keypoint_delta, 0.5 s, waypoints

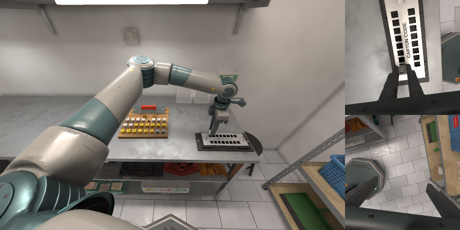R 570 313 -28, 0 100 0, 91 0 -41, 128. L 216 480 419, 0 100 0, -2 0 -100, 20. Base. Head 24 41. Camera 550, 0 66 75, 100 0 0

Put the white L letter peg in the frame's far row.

R500500500500500500500500500 L500514499500499522499499482 B500500500 E499500
